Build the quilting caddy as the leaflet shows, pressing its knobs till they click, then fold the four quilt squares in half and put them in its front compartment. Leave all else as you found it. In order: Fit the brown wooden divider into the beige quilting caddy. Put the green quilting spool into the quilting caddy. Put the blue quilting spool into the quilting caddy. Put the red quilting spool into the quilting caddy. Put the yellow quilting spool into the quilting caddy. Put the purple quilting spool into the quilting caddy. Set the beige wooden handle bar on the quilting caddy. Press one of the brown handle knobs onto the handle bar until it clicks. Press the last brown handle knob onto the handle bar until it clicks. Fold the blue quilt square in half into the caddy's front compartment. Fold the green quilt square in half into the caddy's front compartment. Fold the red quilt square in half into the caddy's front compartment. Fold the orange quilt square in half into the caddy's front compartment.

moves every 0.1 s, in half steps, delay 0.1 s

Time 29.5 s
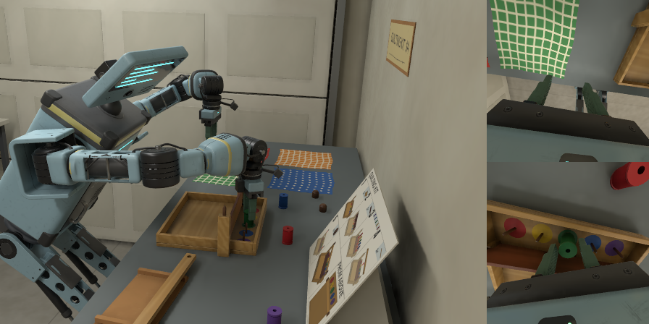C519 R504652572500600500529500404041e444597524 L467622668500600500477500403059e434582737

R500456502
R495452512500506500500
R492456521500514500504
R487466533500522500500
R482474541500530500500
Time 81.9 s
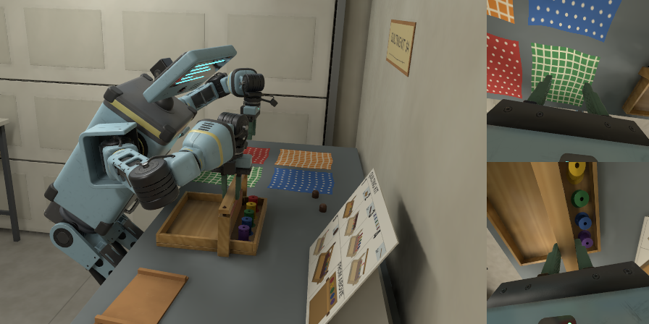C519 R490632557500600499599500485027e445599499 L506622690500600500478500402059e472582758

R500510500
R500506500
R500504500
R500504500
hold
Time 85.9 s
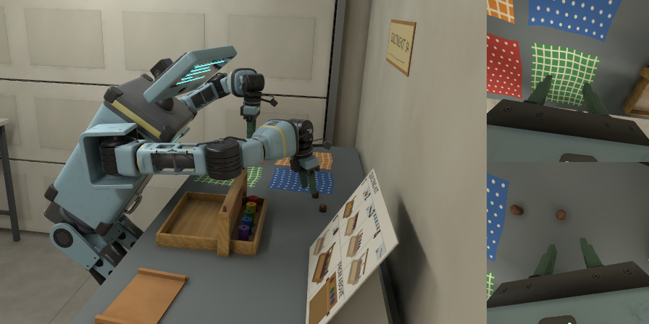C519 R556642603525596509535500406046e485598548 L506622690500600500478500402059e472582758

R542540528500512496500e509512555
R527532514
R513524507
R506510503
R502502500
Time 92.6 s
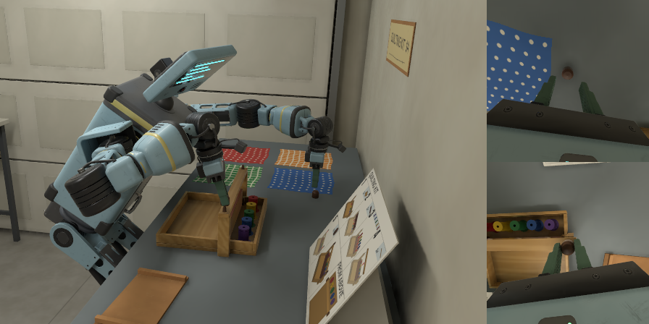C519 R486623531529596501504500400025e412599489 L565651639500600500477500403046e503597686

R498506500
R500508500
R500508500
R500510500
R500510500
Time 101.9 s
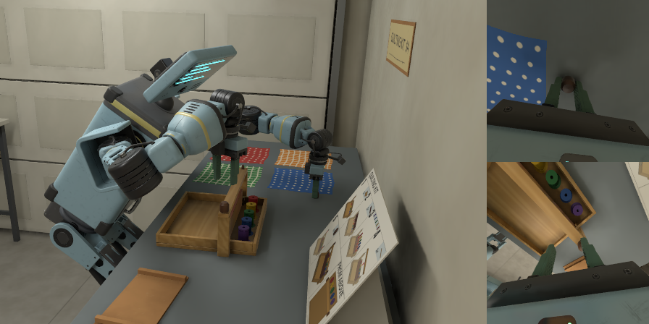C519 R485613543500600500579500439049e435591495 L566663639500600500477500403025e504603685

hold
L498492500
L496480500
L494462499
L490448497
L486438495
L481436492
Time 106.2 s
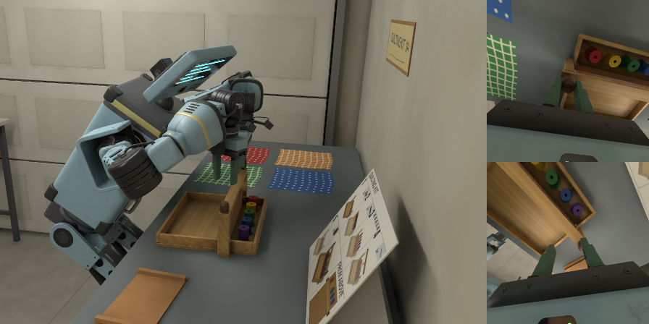C519 R485613543500600500579500439049e435591495 L497627617500600500485500401025e497571695

L500508500
L500506500
L500504500
L500504500
hold
R500500500
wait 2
L500508500
L500512500
L500516500
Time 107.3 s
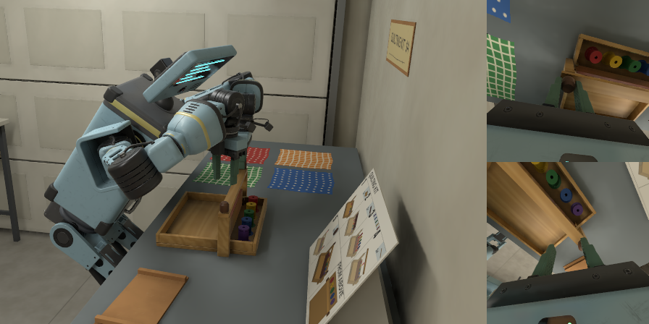C519 R485613543500600500579500439049e435591495 L497628617500600500485500401025e497571695

L500520500
L500522502
L500524502
L500528502
L500530502
hold
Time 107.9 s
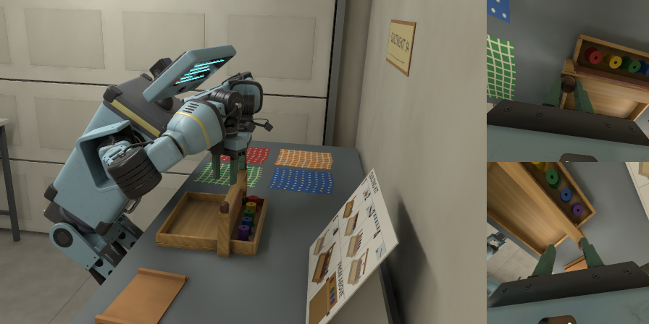C519 R485613543500600500579500439049e435591495 L497629617501600499486499401025e497572696

L500526502502500502500
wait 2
L500520502
L500514502
L500510500
L500504500
L500500500
L500498502
L500494502
hold
L500492500
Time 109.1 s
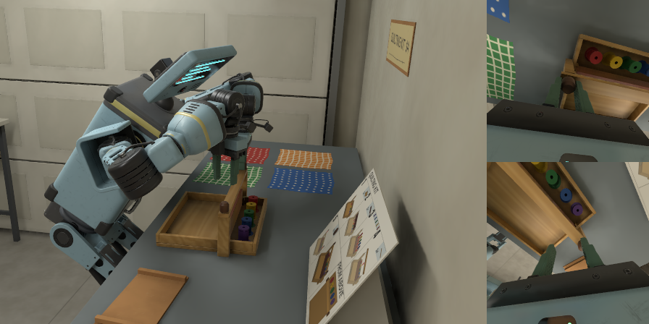C519 R485613543500600500579500439049e435591495 L497629617500600500486500401025e497572695

hold
hold
hold
L500496502
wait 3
L500498502
L500502502
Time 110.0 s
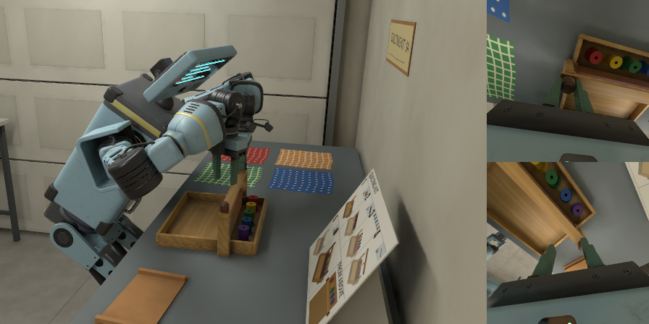C519 R485613543500600500579500439049e435591495 L497629617500600500486500401025e497572695

hold
hold
L500500502502500500515
hold
hold
hold
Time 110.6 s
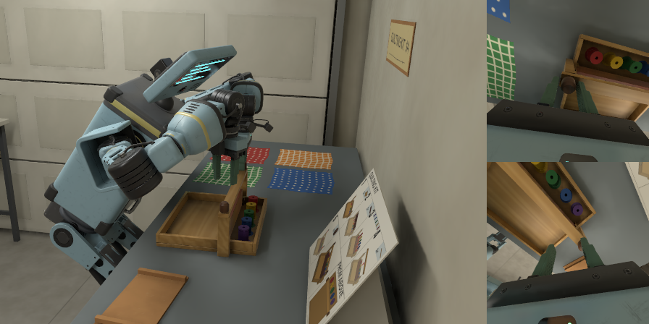C519 R485613543500600500579500439049e435591495 L497629618500600500486500401040e497572695

hold
hold
L500490500
L500478500
L500460498
R500500502 L502448500500498500500
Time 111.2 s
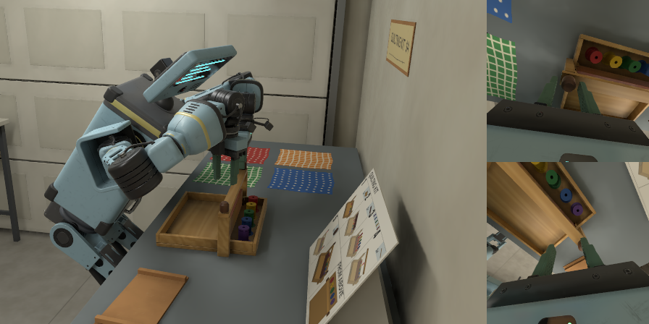C519 R485613543500600500579500439049e435591495 L497627618500600500486500401040e497571695

R507502509500498500500 L511452511500490500500
R516504521500496500500e519492510 L524466522500480500503
R533506539500492500500e536486519 L537484531500472500500
R547506554500488500500e554480531 L543496538500466500503
R557510565500486500500e563478540 L547500540500462500500
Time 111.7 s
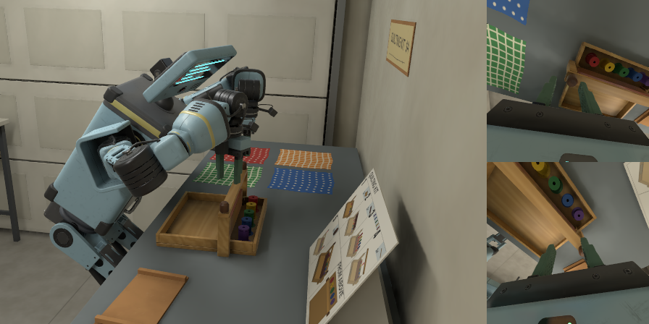C519 R489614548500600500581500441049e439589497 L501617621500600500499500400043e495567699

R558510567500486498500 L549500542500462500500
R556510567500486498500 L547498542500464500500
R556510569500484500500e560476553 L547500540500462500500
R558510569500484500500e555472557 L547504538500462500503
R558510569500486498500e555484559 L549510538500462498500
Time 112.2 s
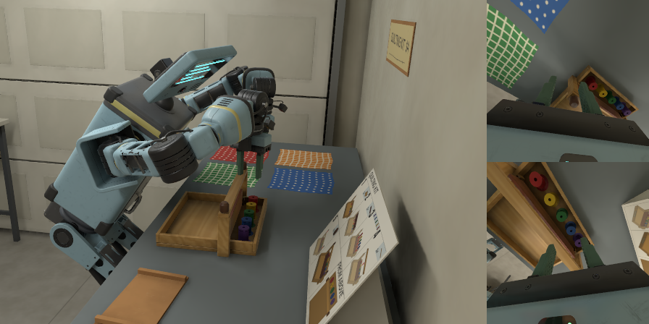C519 R504616565499600500588500453049e457584510 L514617632500600500533500406044e495568707

R558512567500486498500e555494561 L551522537500464498500
R558512567500486500500 L551532533500464500500
R556516567502486500500 L552536531500462500500
R555526565502488500500 L552538531500462500500
R551536561500490498500 L552536529500464498500
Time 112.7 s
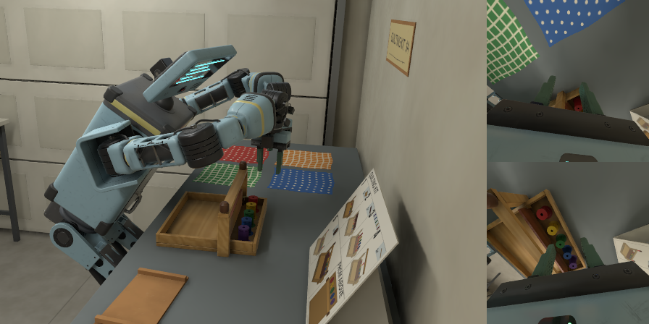C519 R520620584499600500594501465049e471582527 L528623641500600500563500423047e495571712

R549544558500490498500 L552538531500464500503e506514503
R549546558500492498500 L552538531500464500500
R549546558500492498500e531518565 L552536531500462498500
R549548558500492500500e526516569 L552538531500462498500
R549548558500492500500 L552538531500464500500
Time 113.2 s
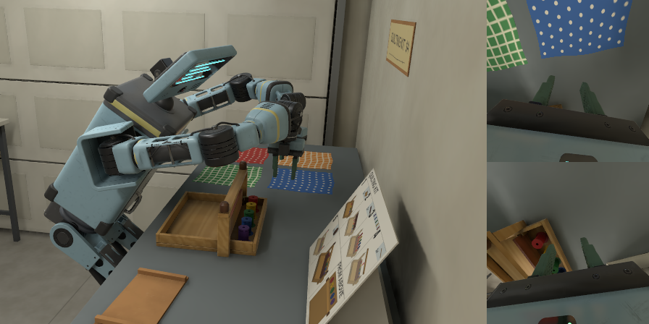C519 R534631600500600500596500473049e482587544 L542633649500600500586500449050e497576713

R547544556500492498500 L550536528500466500500
R542542552500492498500 L546536526502466500500
R531530539500494498500 L534524519500474498500
R520520524 L521514512500484498500
R509508511 L509506507
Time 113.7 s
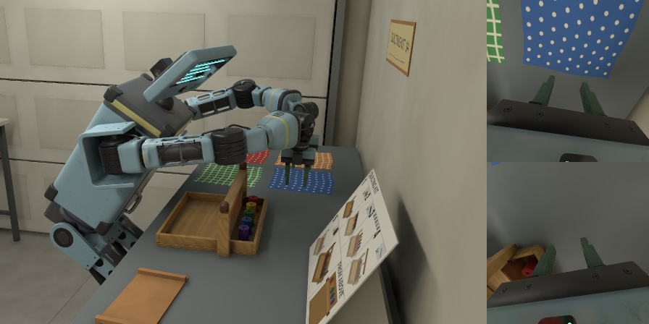C519 R545642613500600500598500480049e487593563 L554642656500600500597500477050e500582711

hold
hold
hold
B500501500
B500505500
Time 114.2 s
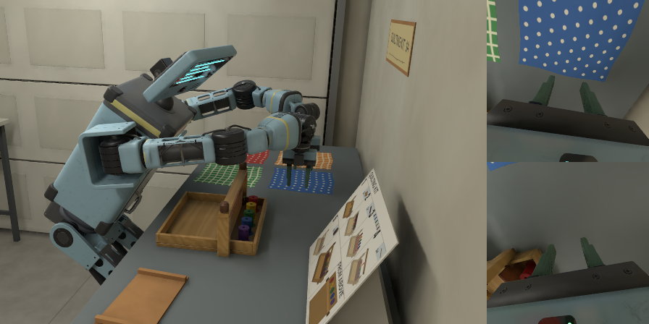C519 R546643615500600500598499480049e487594565 L555643657500600500598500480050e500582711

B500511500
R502500502 B500517500
R502500504500498502500 B501523500
R500500502 B501527500
R500500500500500500500 B501530500
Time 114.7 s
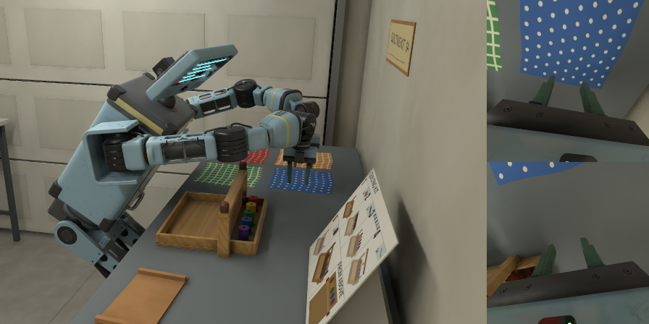C519 R547643623500600500598500481049e488594572 L557643665500600500598500480050e501582718

R500500500 B501533501
B501535501
B501536500
B501536500
B501535500
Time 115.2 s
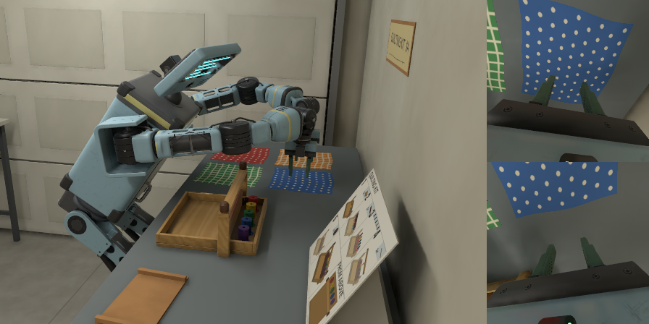C519 R550643641500600500598500481049e491594590 L559643683500600500598500480050e504582735

B501533501
B501530500
B501526500
B501521500
B501516501
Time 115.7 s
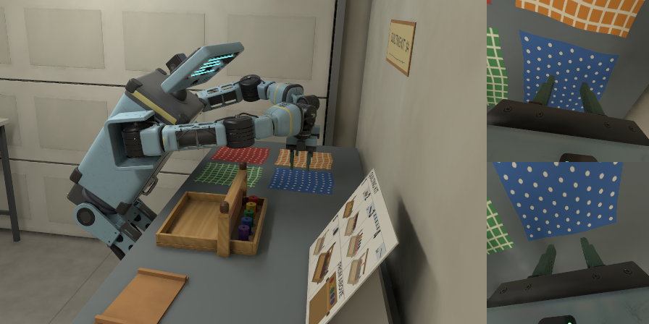C519 R553643657500600500598500481049e494594607 L562643699500600500598500480050e506582752

B501510500
hold
hold
hold
hold
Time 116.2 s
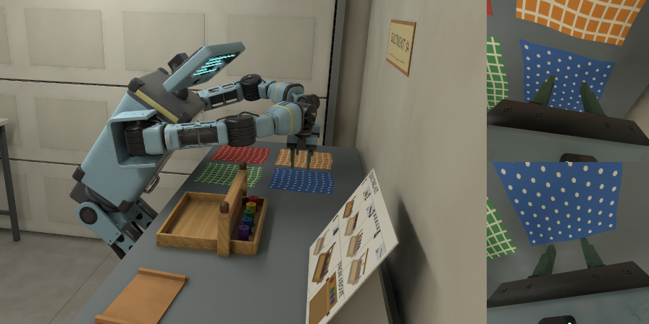C519 R554643660500600500598500481049e495594611 L563643703500600500598500480050e507582757

hold
hold
hold
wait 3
R502508500 L500508500
R502518500 L500518502
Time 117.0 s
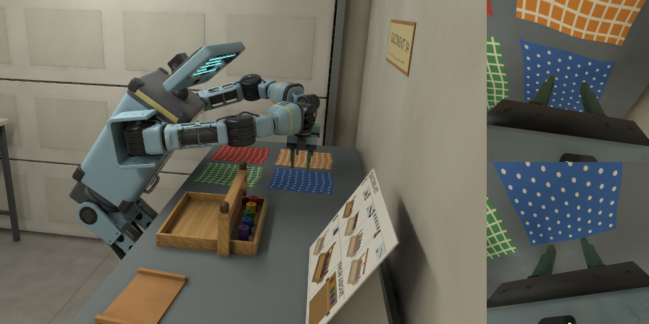C519 R554643661500600500598500481049e495594611 L563643703500600500598500480050e507582757

R504534502500498500500 L502536504500498500500
R506548505 L502548504
R506556505500498500500 L502556504500496500500
R506556505500498500500 L502556504
R506548503 L500550504500498500500
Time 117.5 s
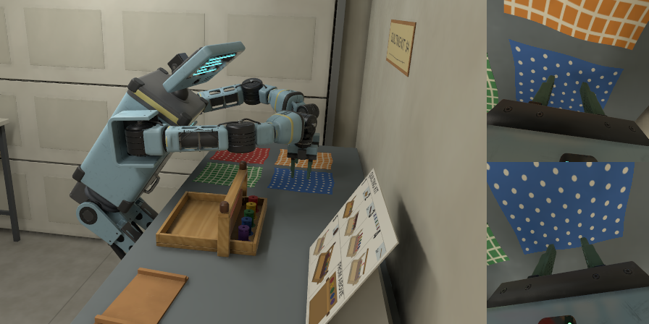C519 R555654661500600500598500482049e496600612 L563654704500600500598500482050e508587758

R504538502 L500540504
R500530500 L500528502
R500522500 L500520500
R500514500 L500514500
R500508500 L502508500
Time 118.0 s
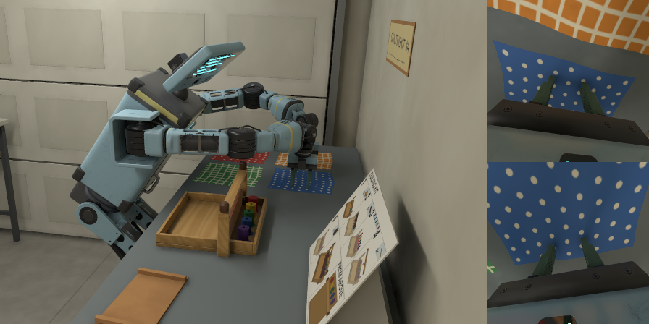C519 R556663662500600500598500483049e496605613 L563663704500600500599500483050e509592758

R500504500 L500504500
hold
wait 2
R500504500 L502504500
R500506500 L502508500
R500508500
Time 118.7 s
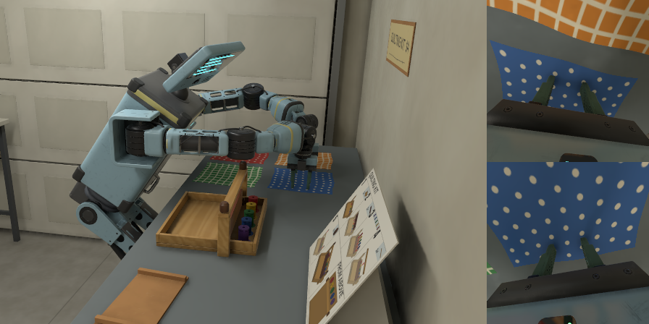C519 R556664662500600500598500483048e496606613 L563664704500600500599500483050e509593758

hold
hold
R500506500500500500496 L500506500500500500494
R500506500500500500490 L500504500500500500490
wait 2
R502504500500500502495 L502504500500500500494
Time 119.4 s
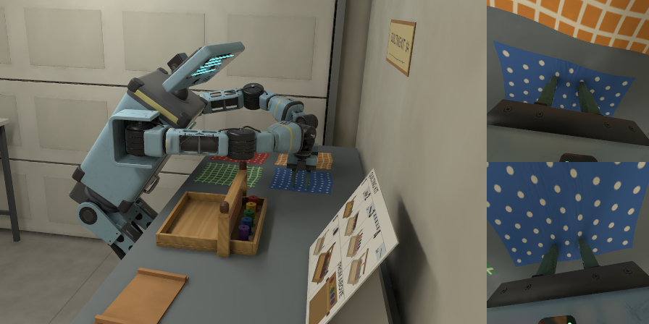C519 R555664662501600500598499483039e496606613 L563664704500600500598500483040e509593758

hold
R500506500
hold
R500506500500500500495 L500504500502500500495
Re500494500
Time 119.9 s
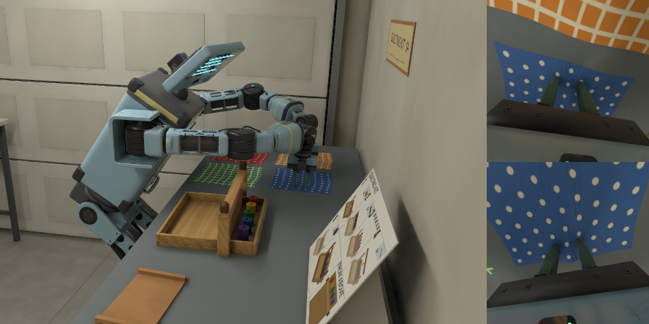C519 R556664662500600500598500483034e496606613 L563664704500600499598500483034e509593758

hold
hold
hold
R500504500500498500495 L500504500500500500494
hold
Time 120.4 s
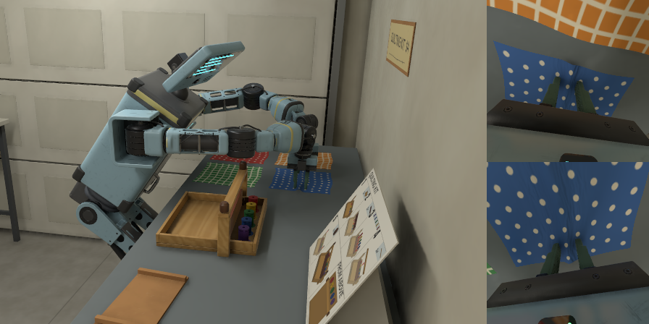C519 R556664662500600500598500482029e496605613 L563664704500600500598500483029e509593758

hold
hold
R500506500500500502494 L500504500500500500495
hold
hold
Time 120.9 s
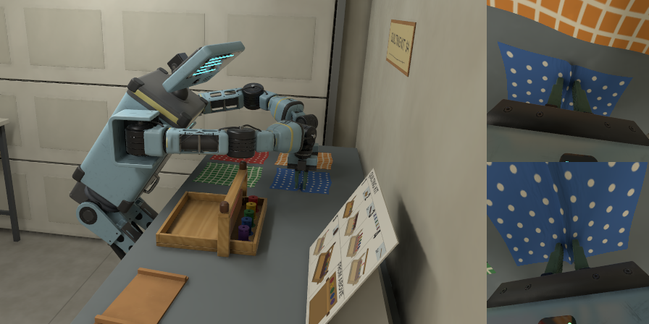C519 R556664662500600500599500483019e496605613 L563664704500600500599500483019e509593758

R498506500500500500500
R500506500500500500494 L502504500500500500494
hold
hold
hold
R500504500500500500495 L500504502500500500495
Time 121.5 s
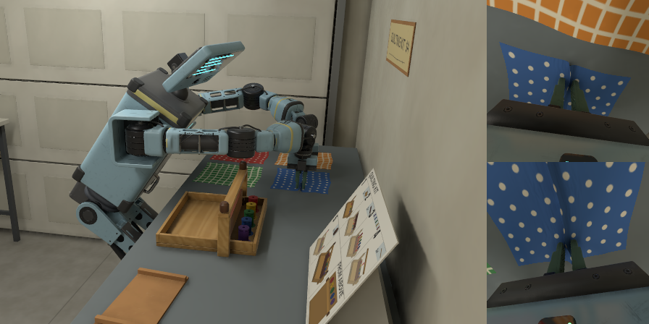C519 R556664662500600500599500483013e496605613 L563664704500600500599500483013e509593758

hold
hold
L502504500
R500506500500500502495 L502504500502500500495
hold
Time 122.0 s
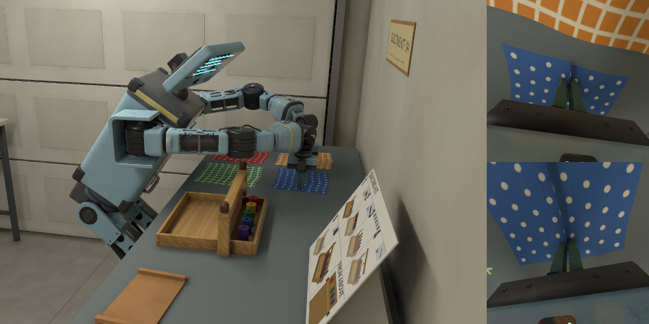C519 R556664662500600500599500483002e496605613 L563664704500600500599499483002e509593758

L500504502500500500500
hold
R500504500500500500500
hold
hold
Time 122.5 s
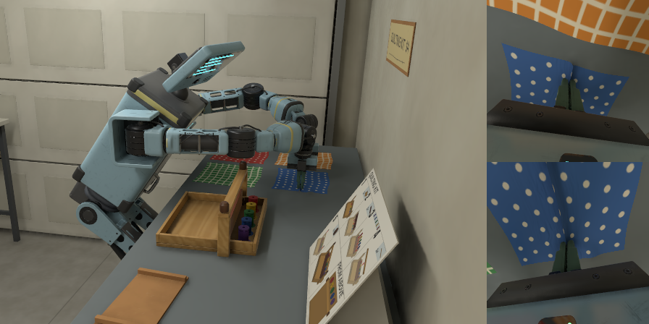C519 R556664662500600500599500483002e496605613 L563664704501600500598499483002e509593758

R500498500 L500498500
R500490500 L500490500
R500474500 L500474500
R500460500 L500460500
R500452500 L500450500
R500450500 L500450500
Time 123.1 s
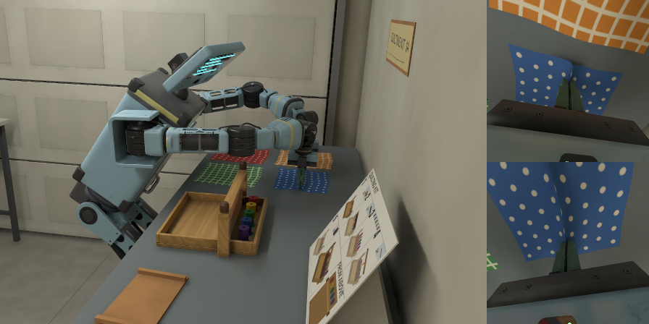C519 R556659662500600500599500483002e496603613 L563659704501600500598499483002e509590758

R500450500 L500448500
R500450500 L500448500
R500450500 L500450500
R500448500 L500450500
R500452500e497468508 L500450500
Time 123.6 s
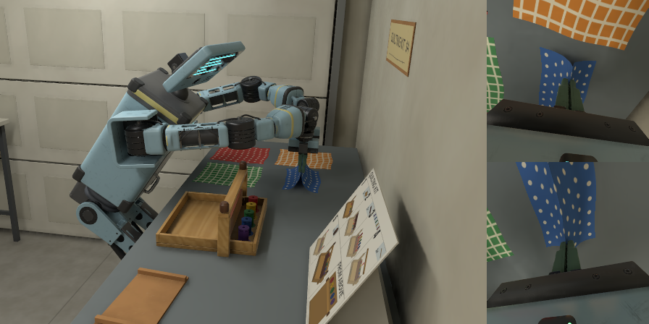C519 R556645662500600500599500483002e495596614 L563645704501600500598499483002e507584758

R500450500 L500450500e493472493
R500450500 L500450500
R500450500 L500448500
R500454500 L500454500
R500456500 L500456500
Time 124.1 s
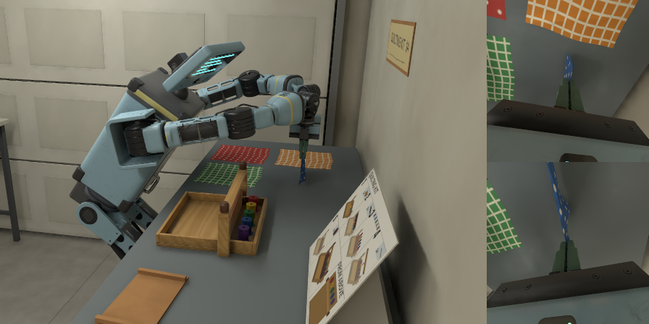C519 R556632662500600500599500483002e494589617 L563632704501600500598499483002e506578757

R500468500 L500468500
R500482500 L500480500
R502492500 L500492500
hold
R500500500
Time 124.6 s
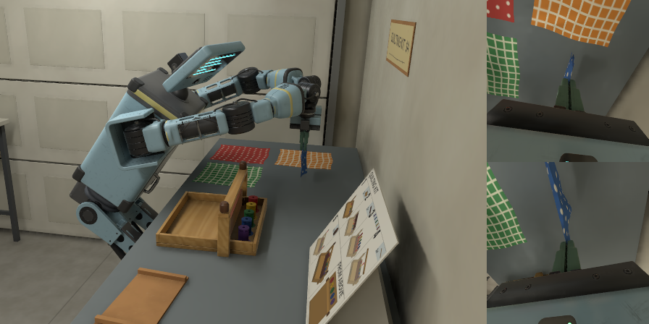C519 R556624662500600500599500483002e493585619 L563624704501600500598500483002e505575755

hold
hold
hold
hold
hold
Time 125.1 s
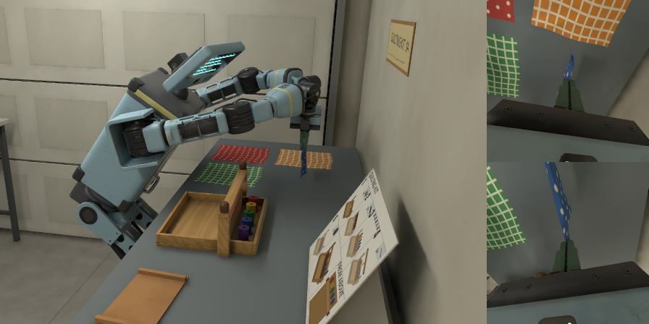C519 R556624662500600500599500483002e493585619 L563624704501600500598500483002e505575755

hold
B498499500
B492496500
B481492500
B469488500
B459485500
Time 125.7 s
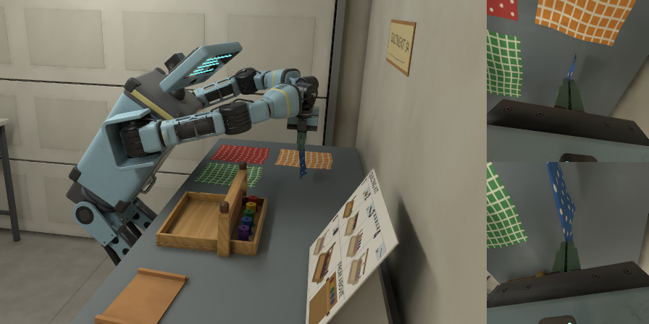C519 R551625660499600500599501483002e490585618 L558625703500600500598500483002e501575754

B450481500
B444479501
B440477501
B439476500
B439476500
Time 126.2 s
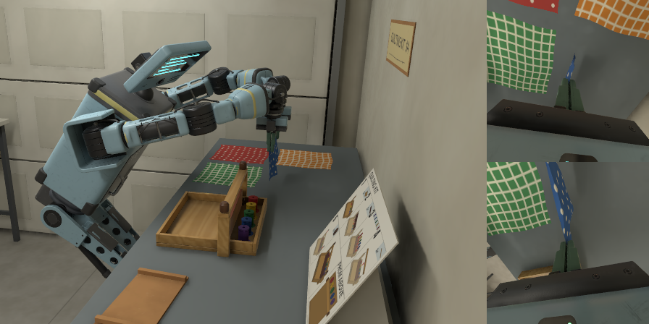C519 R521624653500600500599500483002e462585612 L528624696500600500599500483002e473575748

B443478501
B447480501
B453482500
B462486500
B473490500
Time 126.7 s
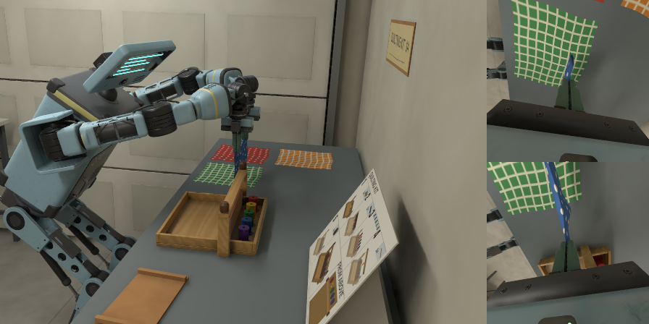C519 R490624646500600500599500483002e431585604 L497624688501600500599499483002e442575740

B484494500
B494497500
B499496500
B501492500
B500487500
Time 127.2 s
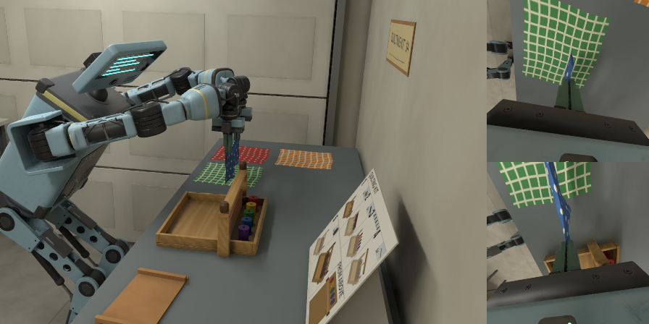C519 R485624644500600500599500483002e422585601 L492624686500600500599500483002e433575738

B498482500
B498477500
B498473500
B498469500
B497467500
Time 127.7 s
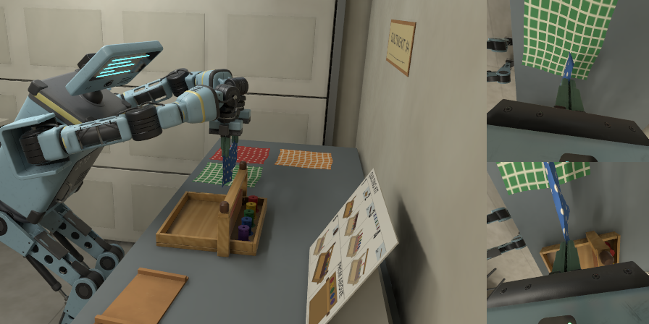C519 R483624633500600500599500483002e421585591 L490624675501600500599500483002e432575728

B497465500
B497463500
B498462500
B498463500
B498464500
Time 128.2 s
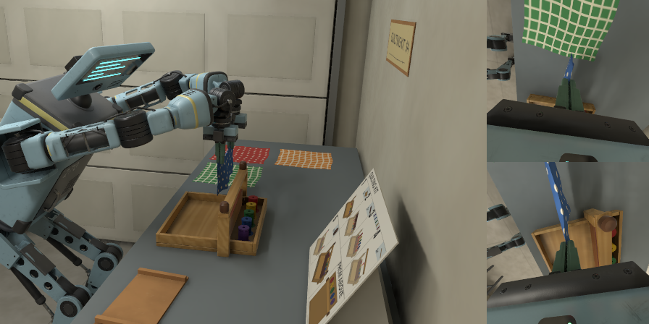C519 R479624613500600500599500483002e417585573 L486624656501600500599499483002e428575709

B498465501
B498466501
B498469500
B498472499
B498477500
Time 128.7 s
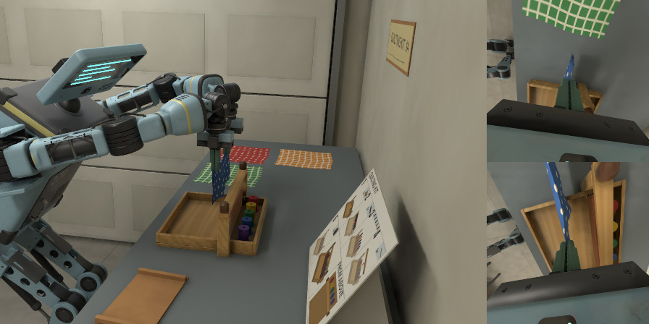C519 R475624595500600500599500483002e414585554 L483624638501600500599500483002e424575691

B499481500
B499485500
B499490500
B500495500
hold
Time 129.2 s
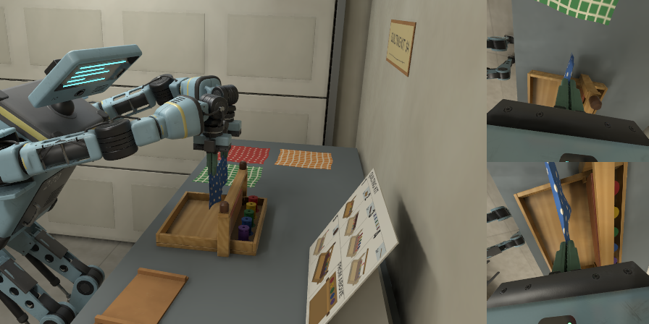C519 R474624587500600500599500483002e412585545 L481624629501600500599500483002e423575681

hold
hold
hold
hold
hold
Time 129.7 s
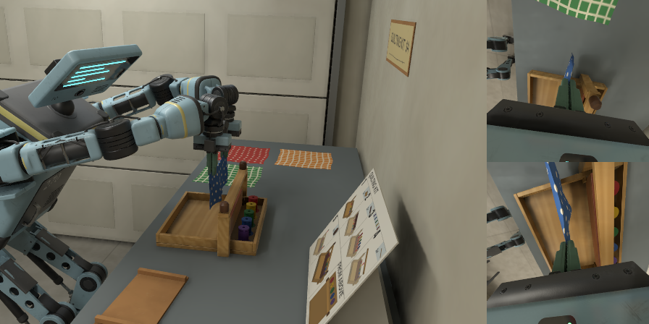C519 R474624587500600500599500483002e412585545 L481624630501600500599500483002e423575681

hold
hold
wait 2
R501500490500500496500 L501500490500500496500
R502500476499498492500 L500500476499498492500
R504498454497498486500 L500498456497498484500
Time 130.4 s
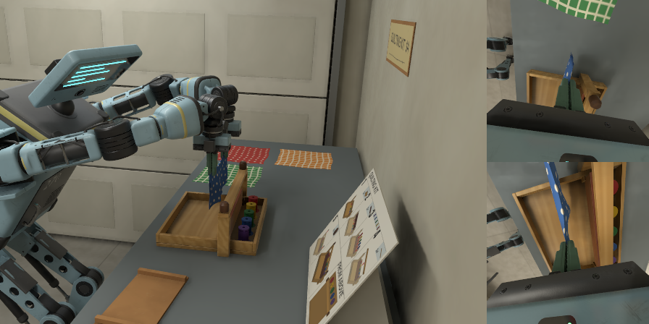C519 R474624586502600500599498483002e412585543 L481624628502600500599498483002e423575681

R505498438498498480500 L501498438496498478500
R504498428498496476500 L502496428496496476500
R505498424496496474500e476490402 L502496426496496474500
R506498428496496474500e474496411 L504500430496496472500
R510502435496498474500e473502421 L506504434496498472500
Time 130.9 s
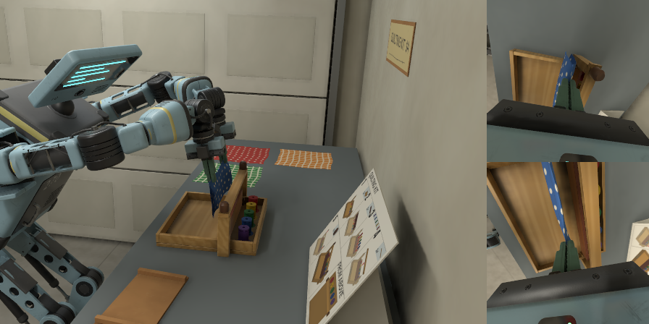C519 R475624569523597497596477487002e409584521 L481624611523597497596477487002e422572676

R513510441496498474500 L509508443496500474500
R514514449496500474500 L514512449496500474500
R513520461496500476500 L513520461496500476500
R510522473498500480500 L510522473498500480500
R507526485499500486500 L507526487499500486500
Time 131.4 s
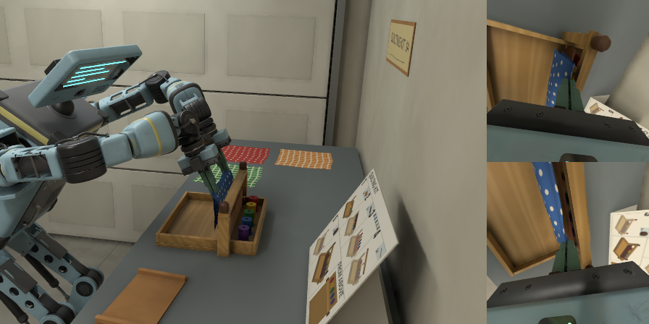C519 R478627555545589494589455489002e402586503 L484627598545589494588454489002e422570669

R502528496499500492500 L503528494499500492500
R492524501 L494524501
R484520503 L486520505500500498500
R478516502 L480518504
R478518502 L478518502
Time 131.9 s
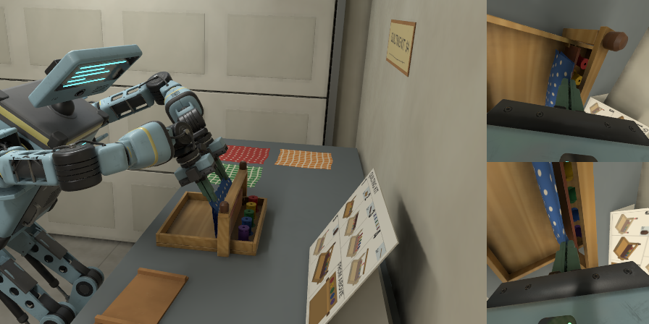C519 R477633554549587494586450489002e401590499 L482634597550586494586449489002e422571669

R478522502e493502489 L478520502e498494504
R478524504500500500500 L478524504e498494504
R476524504 L478524504e499500506
R476526502 L476526504e505514510
R476526502 L476528502e513532517
